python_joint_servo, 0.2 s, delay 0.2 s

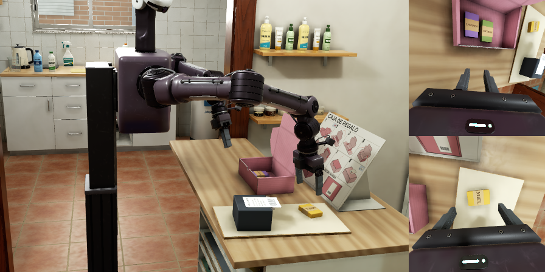R joints 103 46 -119 82 -63 7 -64, 583 -303 988, 16 3 -99, 19 -98 0, 97. L joints 83 59 -92 128 -59 -7 -25, 404 90 1017, 17 -42 -89, -4 -91 42, 31. Torso joints 813. Base. Camera -118 -1623 1583, 23 93 -29, 97 -23 4
right.servo_j([1.794, 0.811, -2.075, 1.439, -1.103, 0.123, -1.121])
right.gripper.move(0.097)
left.servo_j([1.457, 1.030, -1.608, 2.236, -1.024, -0.128, -0.430])
left.gripper.move(0.031)
torso.move(0.813)
base.move(0.000, 0.000, 0.000)

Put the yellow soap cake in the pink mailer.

right.servo_j([1.720, 0.784, -2.084, 1.385, -1.039, 0.106, -1.136])
left.servo_j([1.457, 1.028, -1.608, 2.234, -1.024, -0.127, -0.430])
